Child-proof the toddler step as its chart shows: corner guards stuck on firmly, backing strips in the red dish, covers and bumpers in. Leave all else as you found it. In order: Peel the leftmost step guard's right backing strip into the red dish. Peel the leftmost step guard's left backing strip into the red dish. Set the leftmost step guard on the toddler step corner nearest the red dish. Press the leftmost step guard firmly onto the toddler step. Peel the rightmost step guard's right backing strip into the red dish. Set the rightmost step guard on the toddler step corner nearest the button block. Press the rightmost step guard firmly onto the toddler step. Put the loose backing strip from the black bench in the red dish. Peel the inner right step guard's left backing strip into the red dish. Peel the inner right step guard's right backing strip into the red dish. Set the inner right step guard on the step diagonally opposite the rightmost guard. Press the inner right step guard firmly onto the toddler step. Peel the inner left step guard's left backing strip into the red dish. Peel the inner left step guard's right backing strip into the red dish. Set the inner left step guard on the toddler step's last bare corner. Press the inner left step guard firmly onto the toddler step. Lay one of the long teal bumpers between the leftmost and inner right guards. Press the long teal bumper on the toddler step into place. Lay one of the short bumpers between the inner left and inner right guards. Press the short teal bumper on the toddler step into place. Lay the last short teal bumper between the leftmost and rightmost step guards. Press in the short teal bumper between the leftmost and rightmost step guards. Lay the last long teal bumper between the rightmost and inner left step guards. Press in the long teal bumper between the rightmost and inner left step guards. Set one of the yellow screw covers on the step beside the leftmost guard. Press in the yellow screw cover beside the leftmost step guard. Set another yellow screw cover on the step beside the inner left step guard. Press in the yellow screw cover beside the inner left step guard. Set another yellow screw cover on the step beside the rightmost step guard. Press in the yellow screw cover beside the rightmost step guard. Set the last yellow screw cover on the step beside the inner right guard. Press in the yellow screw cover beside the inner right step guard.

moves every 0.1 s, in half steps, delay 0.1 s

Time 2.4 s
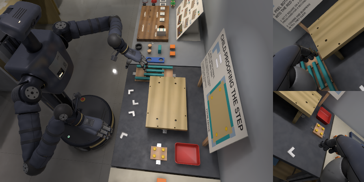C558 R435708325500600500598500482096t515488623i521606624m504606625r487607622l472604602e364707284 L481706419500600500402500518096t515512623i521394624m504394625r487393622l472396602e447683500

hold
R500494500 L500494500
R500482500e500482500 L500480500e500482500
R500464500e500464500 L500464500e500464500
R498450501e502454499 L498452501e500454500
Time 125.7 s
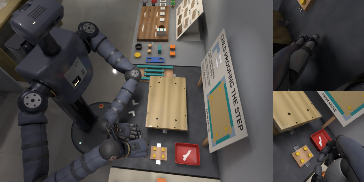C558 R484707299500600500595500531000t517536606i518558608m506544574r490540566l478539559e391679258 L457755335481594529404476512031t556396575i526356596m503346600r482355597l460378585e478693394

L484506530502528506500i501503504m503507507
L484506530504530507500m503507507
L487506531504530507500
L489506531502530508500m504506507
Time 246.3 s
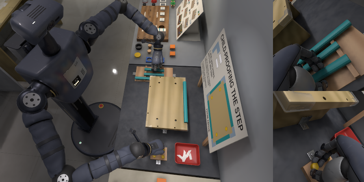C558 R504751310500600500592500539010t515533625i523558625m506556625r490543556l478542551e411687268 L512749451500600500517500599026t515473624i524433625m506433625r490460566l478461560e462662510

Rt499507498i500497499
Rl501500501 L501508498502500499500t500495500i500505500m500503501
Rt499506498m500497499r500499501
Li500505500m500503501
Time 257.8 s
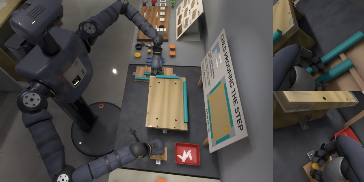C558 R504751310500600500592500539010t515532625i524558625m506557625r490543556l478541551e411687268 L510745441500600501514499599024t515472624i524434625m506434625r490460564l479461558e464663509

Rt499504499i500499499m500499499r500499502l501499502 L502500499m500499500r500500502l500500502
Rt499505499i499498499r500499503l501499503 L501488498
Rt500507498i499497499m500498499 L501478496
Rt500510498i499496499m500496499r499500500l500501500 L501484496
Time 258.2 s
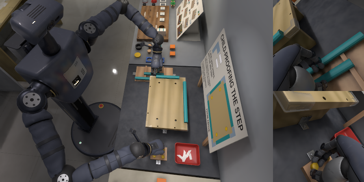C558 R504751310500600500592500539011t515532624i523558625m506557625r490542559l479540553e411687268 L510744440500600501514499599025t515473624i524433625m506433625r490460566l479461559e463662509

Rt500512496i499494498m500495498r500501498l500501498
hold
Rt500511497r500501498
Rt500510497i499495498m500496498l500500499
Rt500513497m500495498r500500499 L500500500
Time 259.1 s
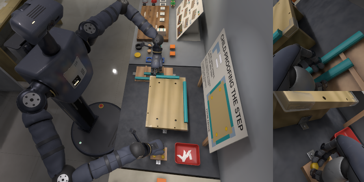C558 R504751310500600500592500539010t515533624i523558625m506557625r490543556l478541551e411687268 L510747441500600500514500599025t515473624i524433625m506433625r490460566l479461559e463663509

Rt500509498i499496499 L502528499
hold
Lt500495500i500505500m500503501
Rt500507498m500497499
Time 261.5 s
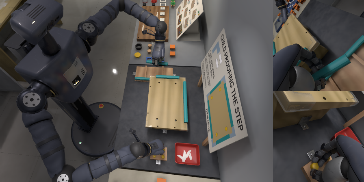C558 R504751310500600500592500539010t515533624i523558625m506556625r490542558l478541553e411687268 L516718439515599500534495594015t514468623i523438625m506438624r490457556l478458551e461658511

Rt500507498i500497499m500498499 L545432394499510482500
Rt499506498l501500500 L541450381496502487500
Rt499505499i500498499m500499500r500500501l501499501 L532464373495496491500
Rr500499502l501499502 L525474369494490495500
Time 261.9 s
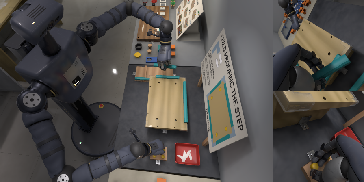C558 R504751310500600500592500539010t515532624i524558625m506557625r490543557l478542551e411687268 L525704416527596497539492592015t514468623i523438625m506438624r490457556l478458551e475660501

Rt499508498i499496499m500498499 L517484365494486500500e566504421
Rm500497499r499500500 L510494363493486504500e563500414
Rr500501499l500500499 L504504363494486508500
Rt499507498i499497499m500498499 L498512363498484513500
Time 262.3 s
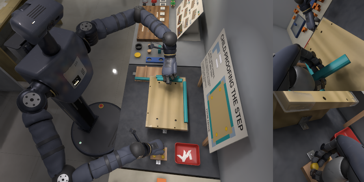C558 R504751310500600500592500539010t515532624i523558625m506556625r490542558l479541553e411687268 L528701388526597496531496595015t514468623i523438625m506438624r490457556l478458551e489661484

Rt499506499 L491516363498484515500
Rt499505499i500498499m500499499r500499501l500500501 L486524366499486517500
L482530367500486519500e527514383
Ri500497499 L481540370500488519500e518512381
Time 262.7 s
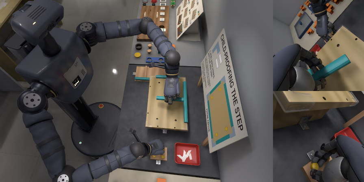C558 R504751310500600500592500539010t515532624i523558625m506557625r490542558l478541552e411688268 L525704359515599498521499598015t514468623i523438625m506438624r490457556l478458551e500664460

Rt499506498m500498499 L478548375500490519500e508518383
Rt499508498i499496499m500497499r500500499 L481552397501492516500e499524400
Rr500501499l500500499 L486552427502494512500
Rt500511497i499494498m500496498r500501498l500501499 L492540461500496506500
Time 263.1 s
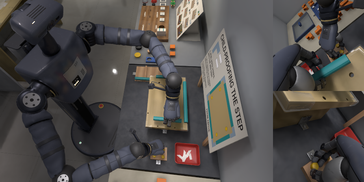C558 R504751310500600500592500539010t515532624i524558625m506557625r490542558l478541553e411687268 L520713335502600499514500599015t514468623i523438625m506438624r490457556l478458551e502667436

Rl500501498 L498522486
Rt500510497i499495498 L501506498500500500500
Rm500497499r500501499
Rt500509498
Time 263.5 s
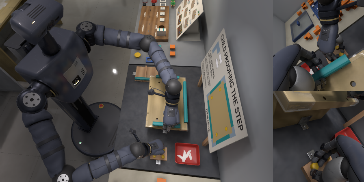C558 R504751310500600500592500539010t515532624i524558625m506556625r490543557l478542551e411687268 L519717332500600500513500599015t514468623i523438625m506438624r490457556l478458551e501670430

Rt500511497i499495498m500496499 L504508499498498501500
Rt500512497i499494498 L506518498
Rt500511497m500496498 L506526498499498502500t502483495m500509496
L503526497
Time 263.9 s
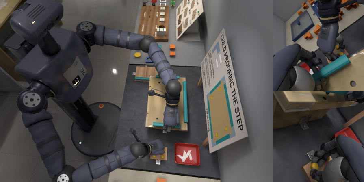C558 R504751310500600500592500539010t515532624i524558625m506556625r490543556l478542551e411687268 L520720331500600499512501599015t514468623i523438625m506438624r490457556l478458551e501671430

Rt500510497i499495498m500497498 L501520498
Rt499509498i499496499m500497499
hold
Rt500509498
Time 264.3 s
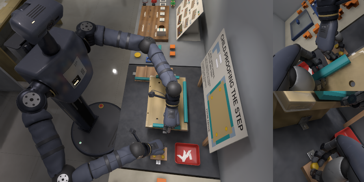C558 R504751310500600500592500539010t515533624i524558625m507557625r490543556l478542551e411687268 L520722331499600498512502599015t514468624i523438625m506438624r490457556l478458551e500673430

hold
Rt500506499i499497499m500498499 L502508499t501491498i500505499m500504499
Rt500505499r500499501l501500501 L502502499t499500500i500501500m500501500
Rt500504499i499498499m500499499r500499502l501499502 L502500499t500502500i500499500m500499500
Ri500499499r500499503l501499503 Lt500503500i499497500m500497500
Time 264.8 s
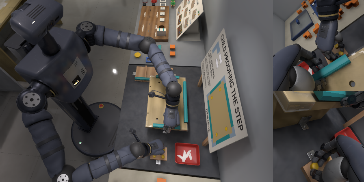C558 R504751310500600500592500539010t515532625i524558625m507557625r490543557l478542551e411687268 L520722331499600499512501599017t514469624i524437626m506437625r490457556l478458551e500673430

Rt500503499m500499500r500499503 L502498501
Rt500506498i499497499m500498499l500499502 L502494499i500498500
Rt500510497i499495498m499495498r499500500l500499500 L501488498t500502500r500502502l500501501
Rt501515496i498492498m499493497r499500498l500500499 L500482494t501502500i501499500r500503504l500502505
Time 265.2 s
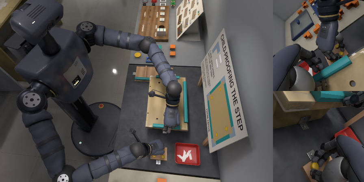C558 R504751310500600500592500539011t515532624i523559625m507557625r490542560l479540554e411687268 L520721331499600499511502599022t514471624i523435625m506434625r490457556l478458551e500672430

Rt501518494i499491497m499492496l500501498 L501482483502500499500m500499500r500502506l500501504
Rt501520494r500501497 L500490465504502499500l501502504
Rt501518494m500493497l500501498 L499502463r500500503l501501504
Rt501516495i498493497m500494497 L500510479r500500502l501501504
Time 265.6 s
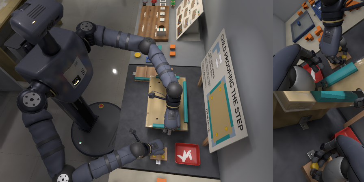C558 R504751310500600500592500539009t515533624i524557625m506556624r490542557l478541552e411687268 L520718326499600500512500599025t515473624i524434626m506434625r490460562l478461556e500670426

Rt500513496i498494498m500495498 L503522497r500500502
Rt500511497i498495498m500496498 L503540503r500500502e498514501
Rt500510497 L501548504500500500500r500500502
Rt501509498m500497499 L501548502t499499501
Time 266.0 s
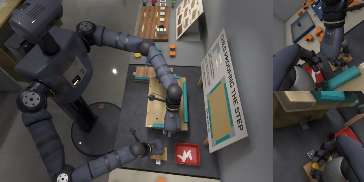C558 R504751310500600500592500539009t515533624i523558625m506557625r490543556l478541551e411687268 L520718325500600500512500599026t516474624i524434626m506433625r490460564l479461559e499670423

L502548501r500500501
Rm500495498
Rr500501499 Lt500498501
L504534501
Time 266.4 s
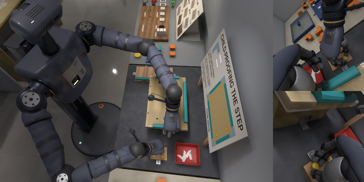C558 R504751310501600500592500539010t514533624i523558625m506557625r490543556l478541551e411687268 L519718325501600500512499599026t515474624i524434626m506433625r490460566l479461559e499670422

Rt501508498i499495499m500496499 L504510501
Rm500496498 L505482517497502503500t500499501
Rt501508498 L506456553494504506500
Rt500507498i500497499m500498499 L505444592492508509500e513486596
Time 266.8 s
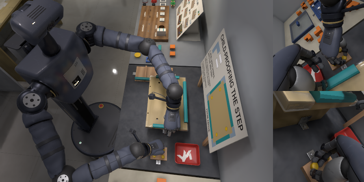C558 R504751310500600500592500539010t516533624i523558625m506556625r490544556l478541551e411687268 L520714330498600500514500599024t515472625i524434626m506433625r490460566l479461559e501669428

Rt499505499r500499501l501500501 L505456620491510511500t500501500e507494617
Rm500499500r500499502 L505470630490510514500e496504625
Rr500499503l501499502 L503480633491510513500
Rt500505499i499498499r500499502 L502484635491510511500
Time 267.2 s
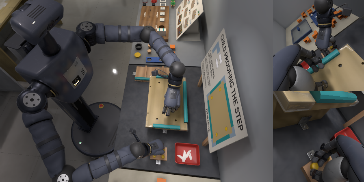C558 R504751310500600500592500539010t515532625i524558625m506557625r490543557l478541552e411687268 L520707352491599494519508598025t515473625i524434626m506433625r490460566l479461559e501668447

Rt500504499r500499502l500499502 L501490638489510512500
L499496639488508510500l500500501
Rr500500502l500500502 L496502637490506507500e452498609
Rt500507498i500497499m500498499r500500501l501500500 L494510636491502505500
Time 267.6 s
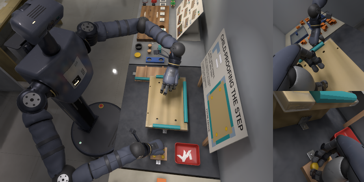C558 R504751310500600500592500539011t515532624i523559625m506557625r490542560l478540554e411687268 L520705381485598486524517595025t515473625i524434626m506433625r490460566l479461560e494671472

Rt500509498i499496499m500497499r500500499 L494518636490500503500
Rt500510497i499495498m500496498r500501497l500501498 L491530633494498500500
Rt500510497l500501498 L487540627497494497500
Rr500501497l500501498 L481558617504490493500
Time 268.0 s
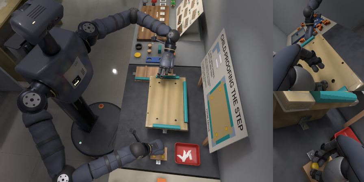C558 R504751310500600500592500539010t515532624i523558625m507556625r490542559l478541553e411687268 L517709409485597480523523594025t515473625i524434626m506433625r490460566l479461560e481670494

Rt500511497l500501498 L475576604512488490500
Rt500513496i499494498m499495497 L473596575519486488500
Rt500514496 L472612544525486486500
Ri499493498 L474608518526490488500
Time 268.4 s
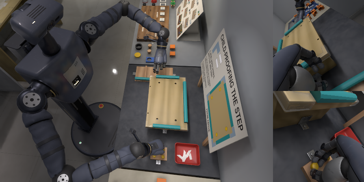C558 R504751310500600500592500539010t515533624i523558625m506556625r490543556l478542551e411687268 L512726429495599489516512598025t515473625i524434626m506433625r490460566l479461560e466665508

Rt501516496m500494498 L484586503519494492500
Rt501516495i499492497m500494497 L494556494510498497500
L498526494504500499500
Rt500513496i499494498m500495498
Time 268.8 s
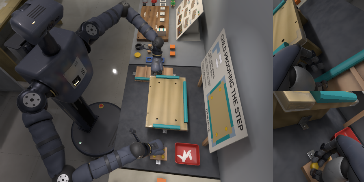C558 R504751310500600500592500539009t515533624i524558625m506556625r490543556l478542551e411687268 L509742430500600500512500599025t515473625i524434626m506433625r490460566l479461560e465667508

Rt500511497i499495499m500496499
Rt500510498
Rt500508498i499496499m500497499 L501512498
Rt500506499i499497499m500498499 L500532492500502500500e512508490
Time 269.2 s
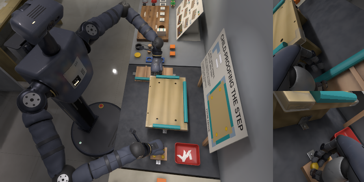C558 R504751310500600500592500539009t515533625i524558625m506556625r490543556l478542551e411687268 L509743430500600500512500599025t515473625i524434626m506433625r490460566l479461560e465667508

Rt500505499i499498499m500499499r500500501l501499501 L499542490
Rt500504499r500499502l501499502 L502538493
Rt500504499i499499500r500499503l501499503 L501528498
Rt500503499i500499500m500499500r500499503l500499503
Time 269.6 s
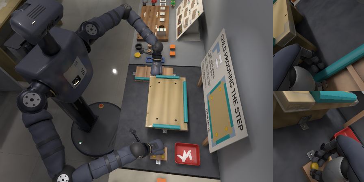C558 R504751310500600500592500539010t515532625i524558625m506557625r490542558l479541552e411687268 L509750429500600500513500599025t515473625i524434626m506433625r490460566l479461560e467670506

Rt500504499i500498499r500499503
L500500500t500494500i500505500m500503501
Rt500505499i499497499 Lm500504501
Rt500508498i499496499m500497499r499501499 Lt500494500i500506500m500505500
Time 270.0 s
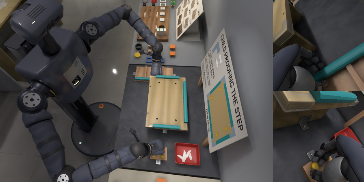C558 R504751310500600500592500539011t515532624i524559625m506557625r490541561l478540555e411687268 L509751429500600500513500599021t515471625i524436626m506435626r490460566l479461560e467670505

Rt500509498m500496498r500501497l500501498 Lt500498499i500502499m500501499
Lt501490497i499504498m500503498r500500499l500500499
Rm500497499r500501497l501501498 Lt502483494i498507497m500506497r500500497l501500497
Rt500508498m500498499l500501498 Lt502479493i498510497m499509497
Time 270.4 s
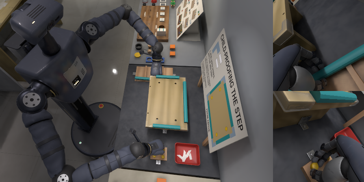C558 R504751310500600500592500539010t515532624i524558625m506556625r490542558l478541553e411687268 L509751429500600500513500599017t515468624i524438625m506437625r490460565l479461559e467670505

Rt500507498i499497499l500500499 Lm499509496r500500497l501499497
Rt500505499m500499499 Lt502482494r500500497l501500497
Ri499498499r500500501l501499501
Ri500497499r500499502l501499502 Lm500508497r500500497l500500498
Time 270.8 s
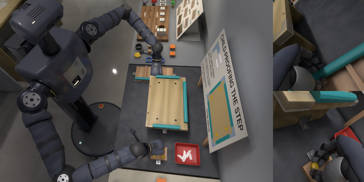C558 R504751310500600500592500539010t515532624i523558625m507557625r490542557l478541552e411687268 L509751429500600500513500599015t515467624i523438625m506437625r490460561l479461555e467670505

Rt500507498i499496499m500497499r500500501l501500501 L502498499
Rt500509498r500500499 L502482499r500499497l500500498
Rl500501499 L502460499500502500500
Rr500501498l500501498 L501436504500504500500l500499498
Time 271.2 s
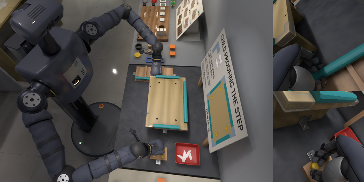C558 R504751310500600500592500539010t515532624i523558625m507557625r490542558l479541553e411687268 L509748429500600500513500599015t515467624i524438625m506437625r490460558l479461553e467670506

Rt500508498 L499416511501510502500
Rt500506498i500497499m499498499 L498398520499520502500r499499499
Rt500505499r500500501l500499501 L494384523495532504500
Ri500498499m500499499r500499502l500499502 L490378516495546504500r500499499l500499499
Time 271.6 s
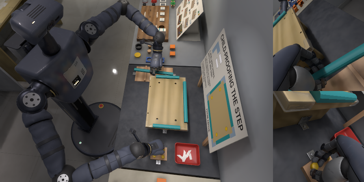C558 R504751310500600500592500539010t515532624i523558625m506557625r490543557l479542551e411687268 L508729432499600499524501597015t515467624i524438625m506437625r490459557l479460552e464664509

Rt500507498i499496498m500498499 L487380500494560502500
Rt500508498 L484396474494572502500
Rt500509498m500497499r499500499l500500499 L482418449494578502500r499498499l500499500e575520439
Rt501512497i499494498m500495498r499501498 L484446419498580499500
